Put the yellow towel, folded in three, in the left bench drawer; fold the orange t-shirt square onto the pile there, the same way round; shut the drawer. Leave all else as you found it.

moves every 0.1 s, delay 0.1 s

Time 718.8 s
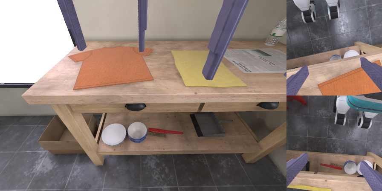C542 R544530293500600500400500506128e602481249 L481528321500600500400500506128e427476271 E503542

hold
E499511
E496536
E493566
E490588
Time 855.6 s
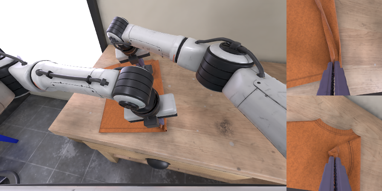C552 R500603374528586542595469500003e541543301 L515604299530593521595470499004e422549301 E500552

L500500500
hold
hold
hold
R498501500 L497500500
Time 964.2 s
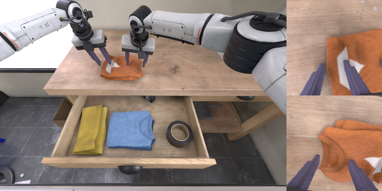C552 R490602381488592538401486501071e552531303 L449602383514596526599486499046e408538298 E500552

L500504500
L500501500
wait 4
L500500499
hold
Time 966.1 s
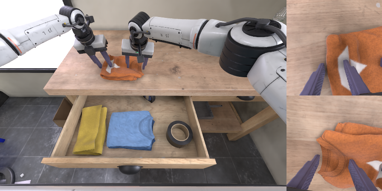C552 R490606381489592538401488501071e550533303 L449606383514596526599486499046e408540298 E500552

R500501500500500499487 L501501500500500500492
R498500500500500500500
R497500500500500501481 L502500500500500499489
R497501500 L502500500
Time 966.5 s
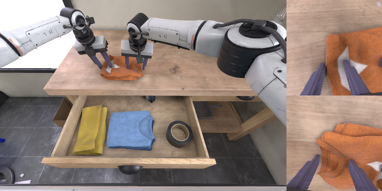C552 R489606381490592538401489501070e549534303 L449607383514596526599486499038e408540298 E500552

R497501500500500501494 L502501500500500499495
R497501500 L503500500
R497501500500500501494 L502500500500500499497
R496500500 L502500500500500498500
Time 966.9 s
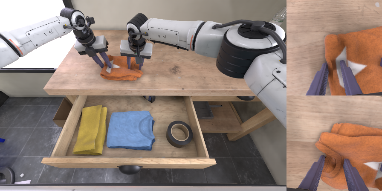C552 R488607381489592538401487501046e549534303 L450607383515595526599484499030e408540298 E500552

R497500500500500501494 L502501500500500498496
R496501500500500502500 L502500500
R497501500500500502494 L502500500500500499496
R497501500 L502500500500500498500
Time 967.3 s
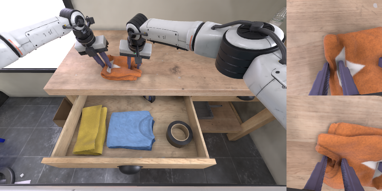C552 R487607381487592538401485501034e549534303 L451607383518595526598482499023e407541298 E500552

R497501500500500501494 L502501500500500497496
R496501500500500502500 L502501500500500497500
R497501500500500503494 L502501500500500497496
R496501500500500503500 L503501500500500497500
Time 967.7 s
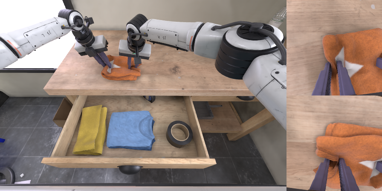C552 R485607381485591538401483501022e549535303 L452607383521594526598479499015e406542297 E500552

R497501501500500503494 L503501500500500497497
R496501501500500504500 L503500501500500497500
R496501500500500505496 L502500501500500497497
R496500500500500505500 L502501500
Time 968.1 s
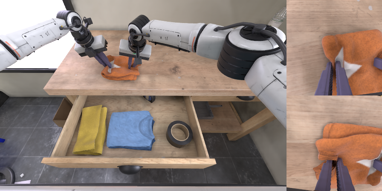C552 R484607381480590538403478501011e551535303 L453607383525593526597474499008e406542297 E500552

R497500500500500505500
R497501500500500504500 L501501500
hold
L500501500499500500508
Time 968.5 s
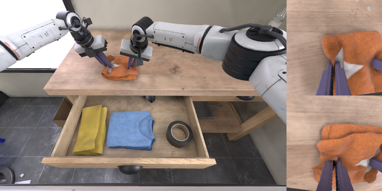C552 R482606381474589538404471501008e554536303 L454607383527593526596473499006e405543296 E500552

L500501500499500500490
L501501500500500500500
hold
hold
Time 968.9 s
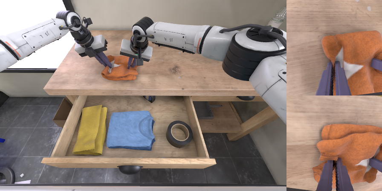C552 R482607381473589538404471501008e554536303 L454607383527593526596473499006e406543297 E500552

hold
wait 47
L500501501
hold
hold
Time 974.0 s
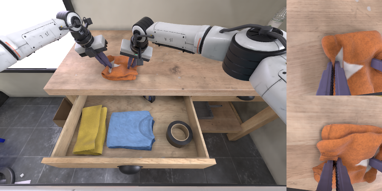C552 R482607381474589538404471501008e554536303 L454607383527593526596473499005e406543297 E500552

L500501500
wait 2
R499498500 L500498500
R499495500 L500495500
R500492500 L500492500
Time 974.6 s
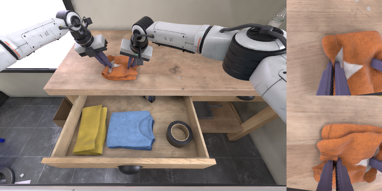C552 R482606381474589538404471501008e554536303 L454606383527593526596473499005e406543297 E500552

R501490499 L500490499
R501489499 L499489499
R500488499 L499489499
R500489499 L500488499
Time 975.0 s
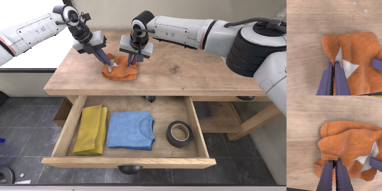C552 R483602380474589538404471501007e555534303 L454602382527593526596473499005e405541296 E500552

R500489499 L500488499
R500489499 L500489499
R500490499 L500490499
R500491499 L500491499
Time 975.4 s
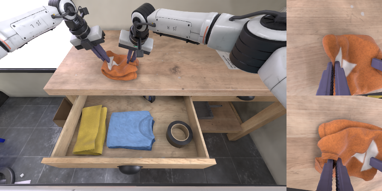C552 R483597380474589538404471501007e556531303 L454597382527593526596473499005e404539296 E500552

R500493499 L500493499
R500496500
L500499500
hold
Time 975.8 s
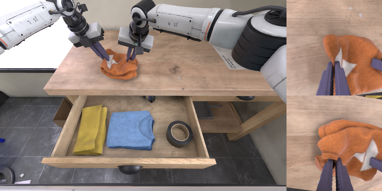C552 R483594379474589538404471501007e556530303 L454594381527593526596473499005e404537296 E500552

L500500500
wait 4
R501496499 L499496499
R501492498 L499492499
R502489497 L500489497
R502488496 L500488496
